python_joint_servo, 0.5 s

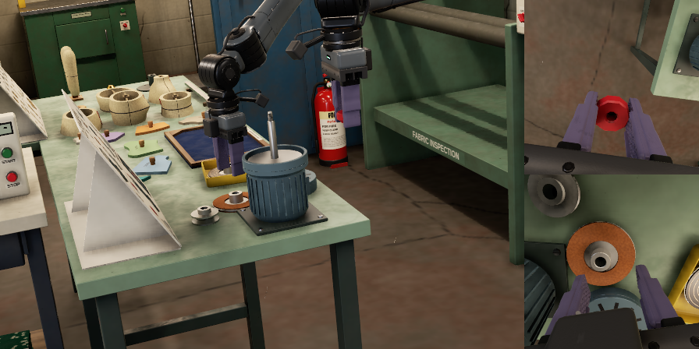R joints -16 1 -17 83 11 -66 7, 281 -153 82, 0 -1 -100, 0 -100 1, 54. L joints -22 14 -20 118 68 -95 119, 261 258 255, 1 0 -100, -29 -96 0, 32. Torso joints 712. Base. Camera 1122 1438 644, -47 -82 -31, -84 53 -11
right.servo_j([-0.282, 0.014, -0.301, 1.443, 0.192, -1.161, 0.114])
right.gripper.move(0.054)
left.servo_j([-0.382, 0.245, -0.351, 2.055, 1.186, -1.663, 2.078])
left.gripper.move(0.032)
torso.move(0.712)
base.move(0.000, 0.000, 0.000)

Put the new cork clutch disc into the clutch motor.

right.servo_j([-0.232, -0.010, -0.328, 1.354, 0.206, -1.125, 0.128])
left.servo_j([-0.382, 0.245, -0.350, 2.055, 1.186, -1.664, 2.076])
left.gripper.move(0.000)
